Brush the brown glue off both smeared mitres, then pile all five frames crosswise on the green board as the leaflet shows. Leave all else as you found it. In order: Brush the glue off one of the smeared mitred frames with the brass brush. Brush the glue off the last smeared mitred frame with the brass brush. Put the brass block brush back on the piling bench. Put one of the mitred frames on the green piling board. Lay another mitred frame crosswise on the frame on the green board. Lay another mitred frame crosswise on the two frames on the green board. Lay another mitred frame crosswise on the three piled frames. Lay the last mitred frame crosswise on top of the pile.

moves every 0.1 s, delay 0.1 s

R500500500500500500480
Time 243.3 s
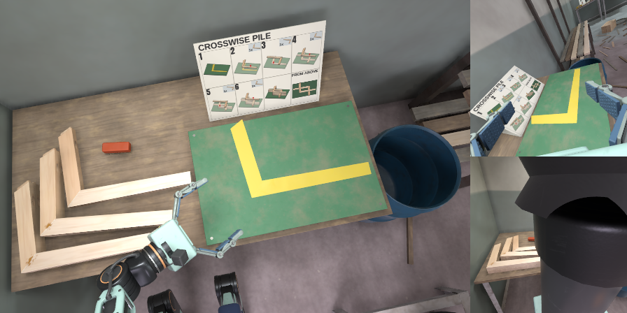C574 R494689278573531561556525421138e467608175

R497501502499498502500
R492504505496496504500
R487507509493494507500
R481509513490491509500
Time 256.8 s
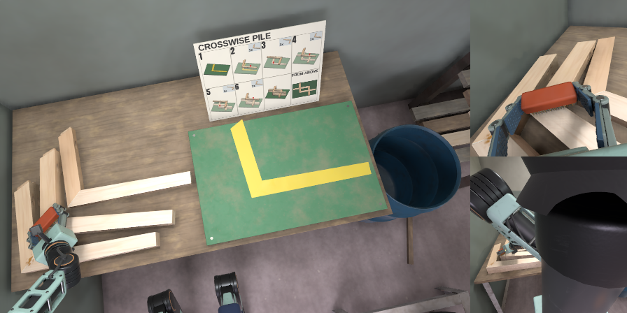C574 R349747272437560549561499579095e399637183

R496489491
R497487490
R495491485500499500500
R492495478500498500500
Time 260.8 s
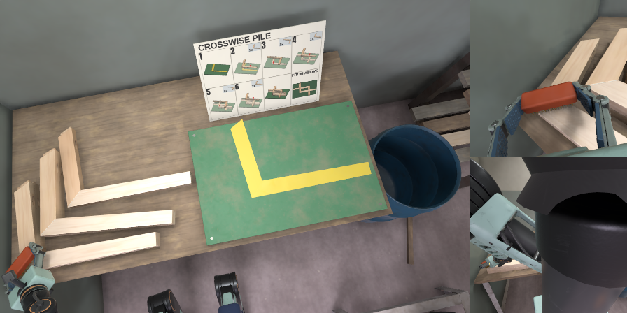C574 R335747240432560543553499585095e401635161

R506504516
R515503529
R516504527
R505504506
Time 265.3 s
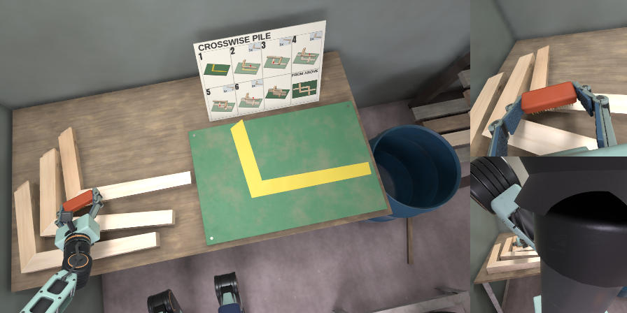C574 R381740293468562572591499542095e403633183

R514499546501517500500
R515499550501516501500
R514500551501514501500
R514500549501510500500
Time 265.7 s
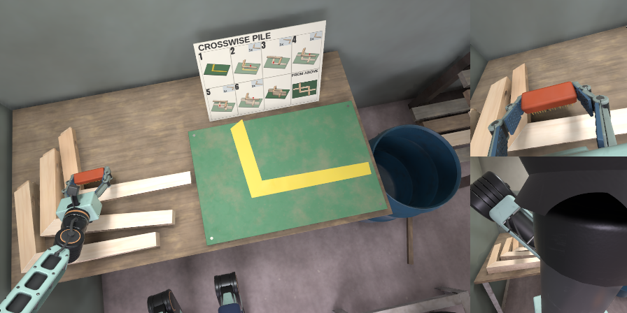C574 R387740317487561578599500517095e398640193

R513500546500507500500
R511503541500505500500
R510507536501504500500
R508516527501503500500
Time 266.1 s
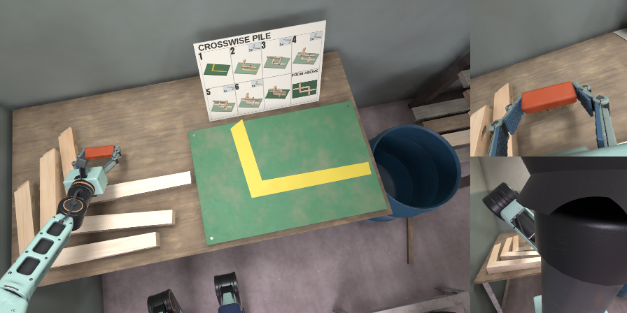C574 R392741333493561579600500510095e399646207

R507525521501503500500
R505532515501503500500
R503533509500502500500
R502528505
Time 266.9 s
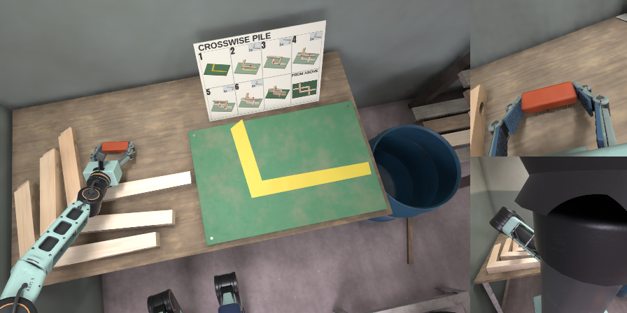C574 R394762341496560580600500505095e391665216

hold
hold
R500503500499500500523
hold
hold
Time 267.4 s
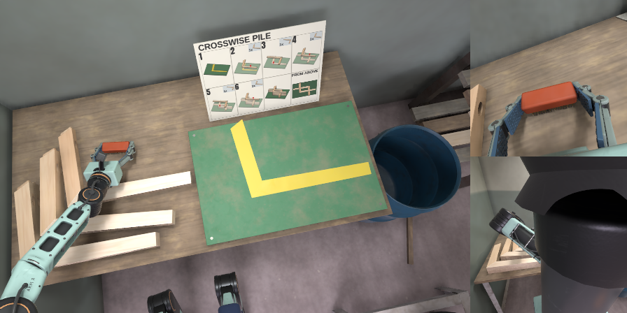C574 R394762341496561580600500505098e391666216

hold
hold
hold
R500495499
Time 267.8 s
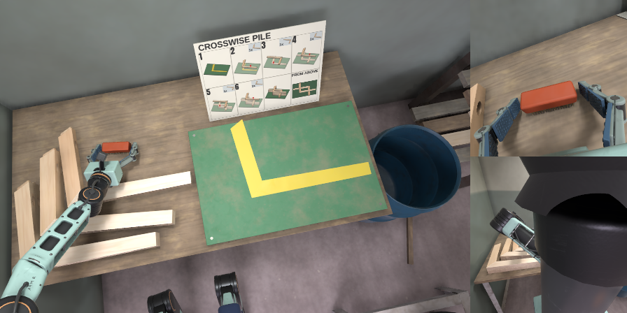C574 R394762341496561579600500505118e392666217

R500487499
R500476498
R500469497
R500465496
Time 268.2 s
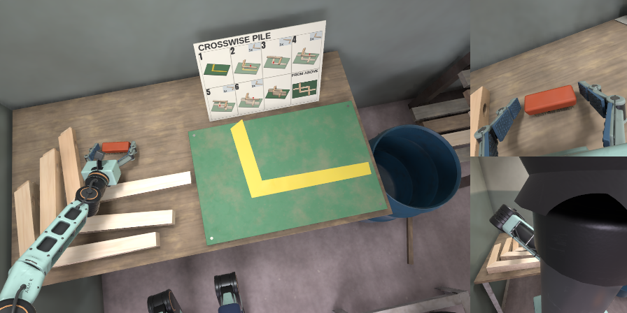C574 R394753340496561579600500505118e395657214

R500465496
R500469496
R500478497
R499487499
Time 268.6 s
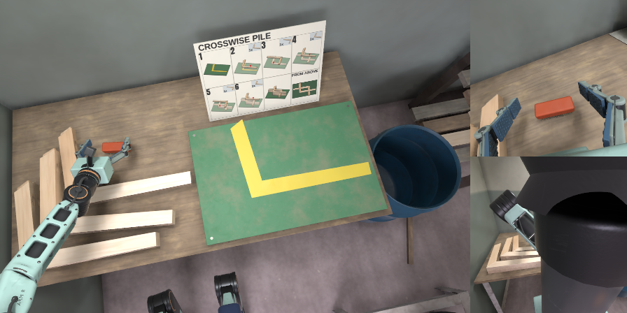C574 R395741338496561579600500505118e400647211

R499495499
hold
R500500500
hold
B496499500
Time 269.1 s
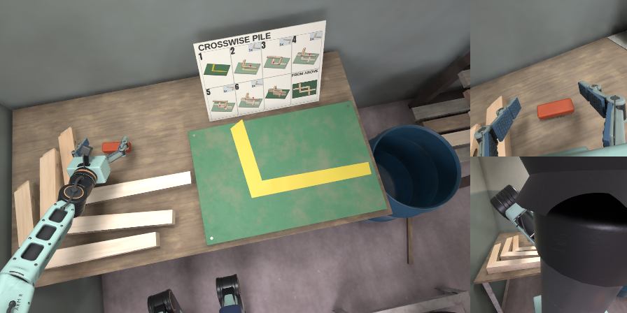C574 R394738338496561579600500505118e401646211

B484496500
B469493500
B459491499
B460491499
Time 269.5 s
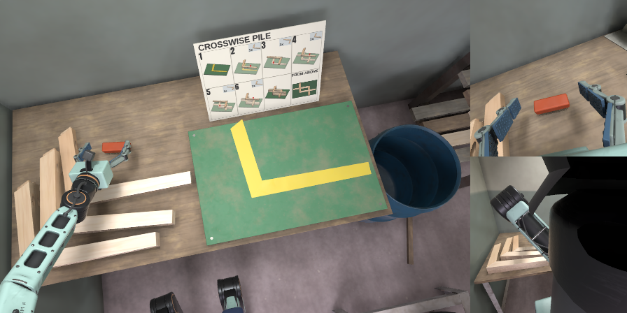C574 R399738330496561579600500505118e406646200

B470493500
B487497500
R499502501500500500500
hold
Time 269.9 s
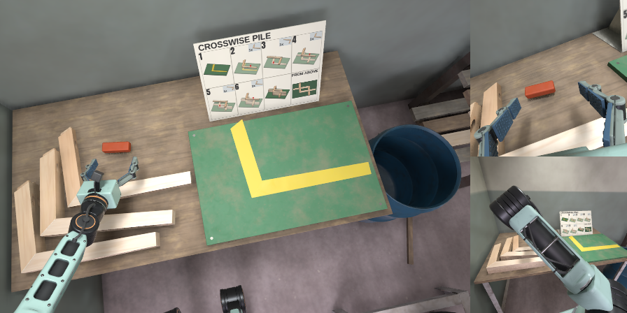C574 R404738320496560580600500505118e410646193

hold
hold
hold
R493499492500499500460
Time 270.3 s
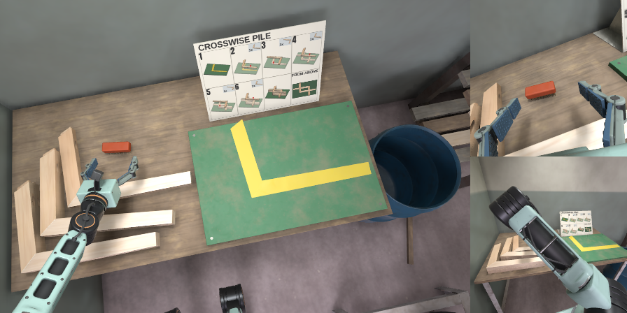C574 R404738321496560580600500505118e410646193

R484499483500498500460
R475498475500498500460
R469499469499497500460
R465499465499497499471
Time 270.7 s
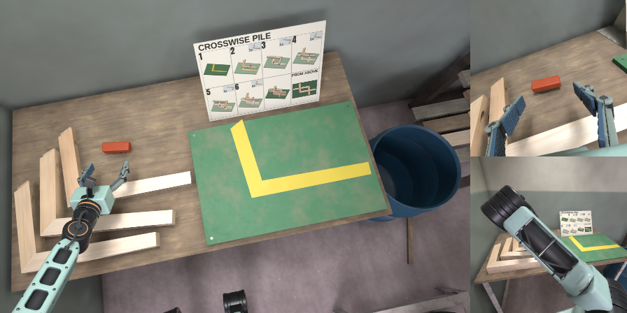C574 R394738310493561579600500509080e406645183

R464499463499497499500
R463500462499496500500
R465500463499496500500
R463501463499496500500
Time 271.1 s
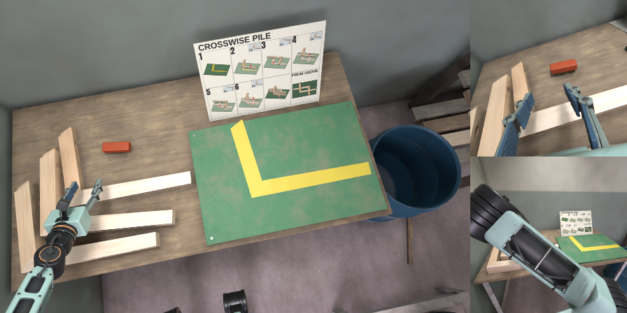C574 R380738296489562578599500514065e402644169

R463502464499497500500
R463502464499497500500
R463503463499496500500
R463504462499496500500
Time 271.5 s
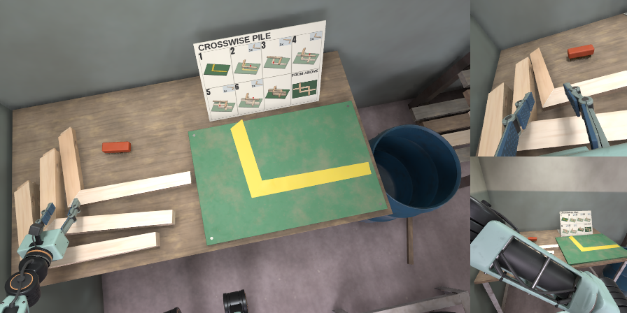C574 R363738280485563576598500519065e400646157

R464505463500496499500
R464506464500496499500
R465507466499497500500e496510479
R469510468499497500500e495512481
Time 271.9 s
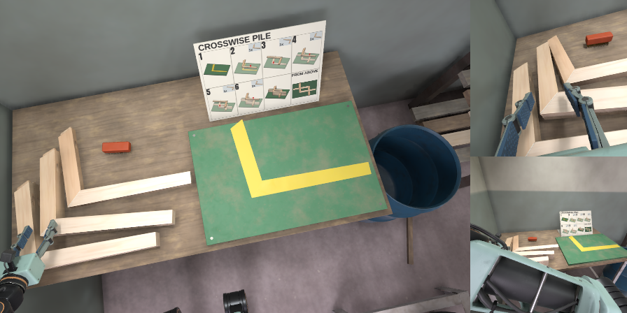C574 R347740263481563575597500524065e398650146

R472511472e495513483
R479509479500498500500e496511488
R485507485e497508492
R493504493e498504496
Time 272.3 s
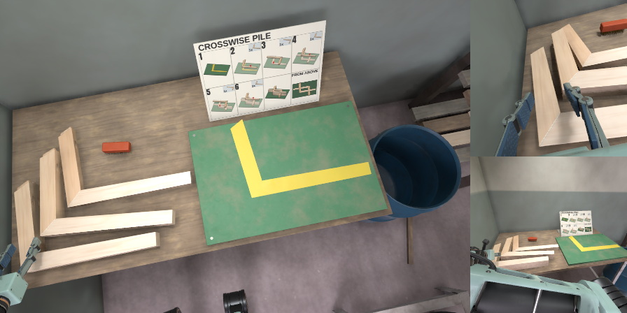C574 R336745252479564574596499527065e396655140

hold
hold
hold
R500500500
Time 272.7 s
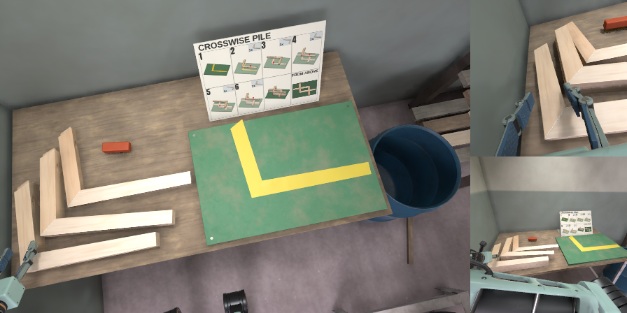C574 R335745251479564574596500528065e396655140

hold
R500502502
R499506505499500500500
R499510506
R499512504
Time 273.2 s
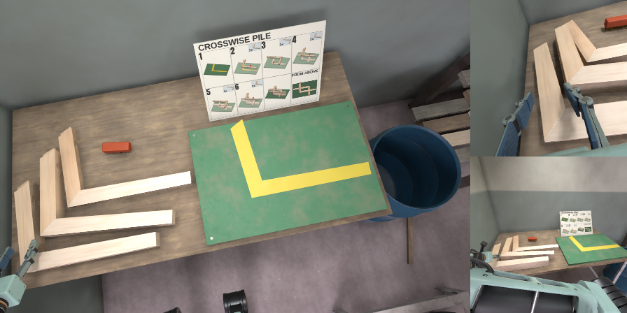C574 R335748253479564574596500528065e395657142

R500513502
R500512501500499501500
R500509501
hold
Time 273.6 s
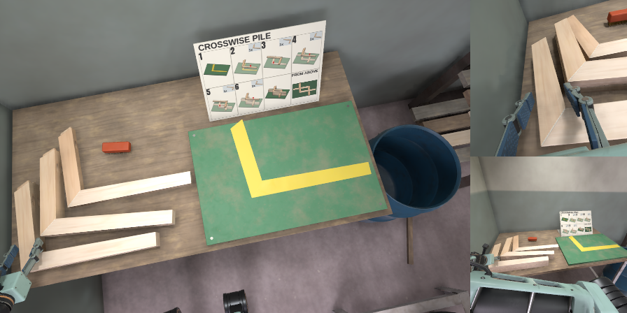C574 R335753254478564573596500528065e393660142

hold
hold
R500500499500500500460
R500500500500500500460
R500500500500500500460
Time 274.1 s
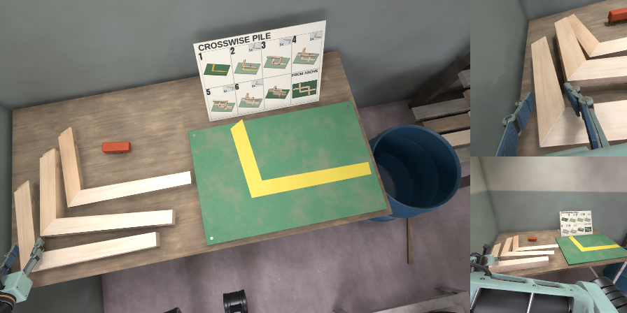C574 R334753253478564573596501528061e393660142

R500500500500500500460
R500500500500500500490
R500500500500500500490
R500495500500500500490
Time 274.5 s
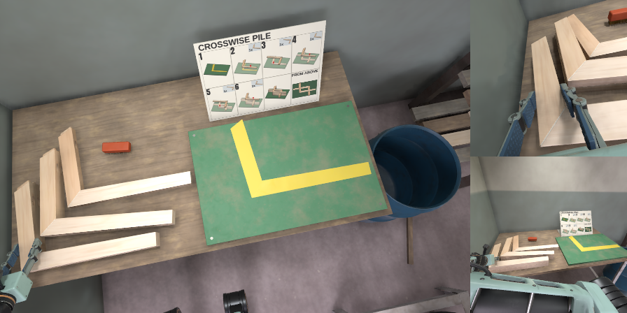C574 R334753254478564573596501528051e393660142

R500487500
R500480500
R500479500
R499484500
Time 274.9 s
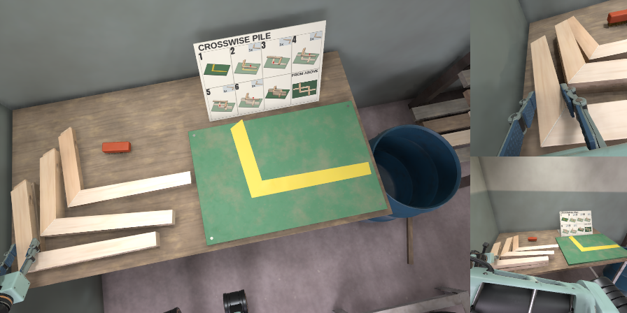C574 R335748253477565573596502528051e396655143

hold
R501497499501500497500
R501498499501500496500
hold
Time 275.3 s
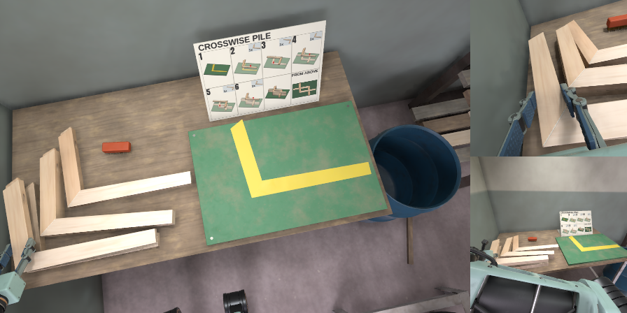C574 R334745253477565573596502528051e396654143

R500498500501500497500
hold
hold
R501507499
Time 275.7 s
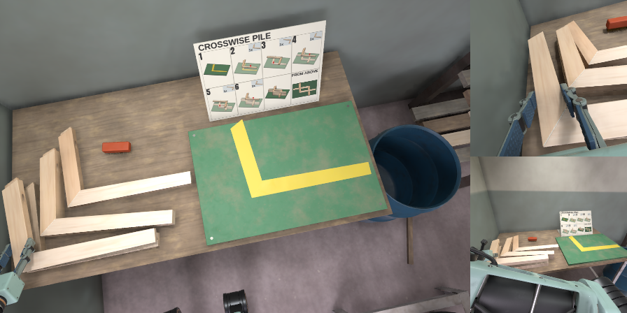C574 R334745254478565573596501528051e396654144

R501515499
R501517500
R501514500
R501508500
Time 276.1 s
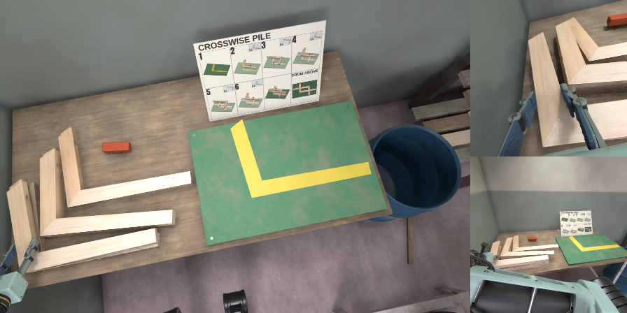C574 R334752254479565573596498529051e394659144

R500503499
R500500499501501500500
hold
hold
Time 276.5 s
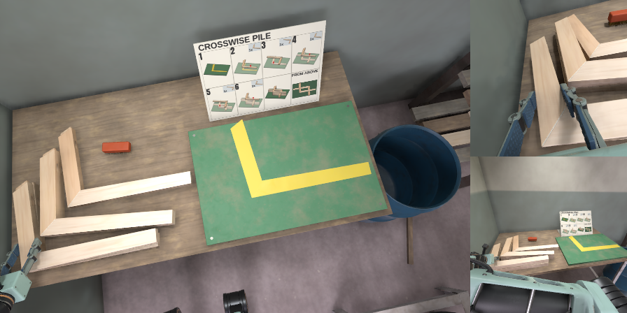C574 R334753254479565573596499529051e393659144

R500501499500501502514
hold
hold
hold
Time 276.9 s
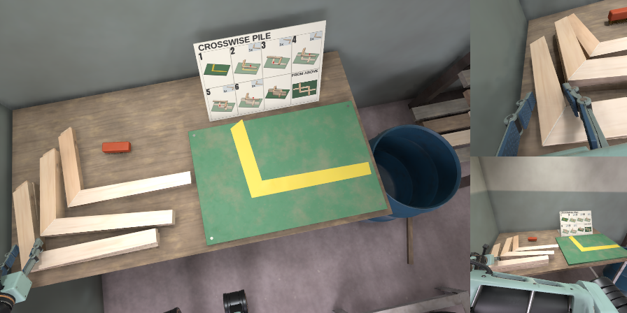C574 R334753253478565573596500528065e393660143

hold
hold
R500489500
R501477499
R502471498500498500500
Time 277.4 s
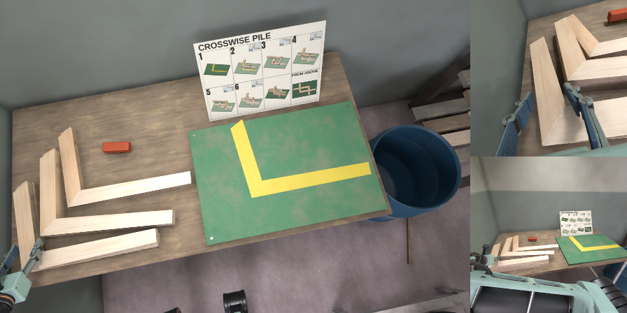C574 R334750253478564573596500528065e395656143

R502473498500496500500
R504482500499493500500
R507493500499490499500
R510498500499486499500
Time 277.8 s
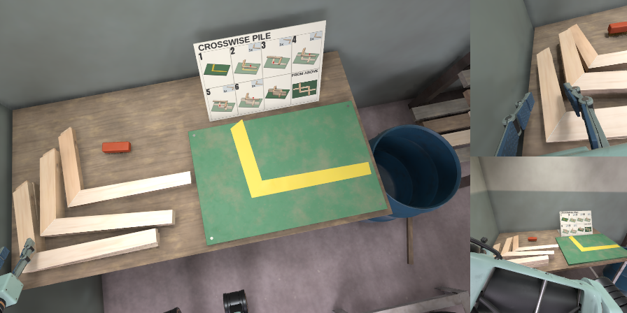C574 R336740253473565571593500536065e401646145

R511500499499483499500
R512500500499482500500
R511501499499482500500e520477529
R512501498499482499500e522477534
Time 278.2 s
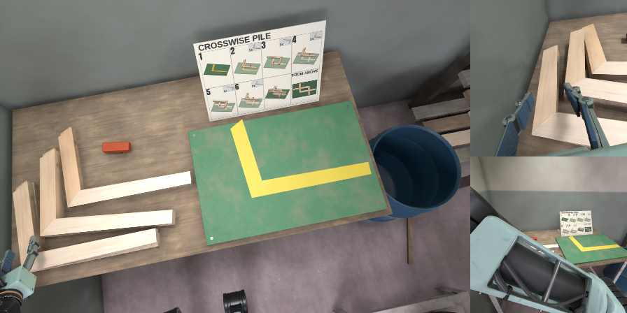C574 R341740252456566561581500558065e408636154

R512499499499481499500e523478536
R512499498498481499500
R512500499498481499500
R512500499499481499500
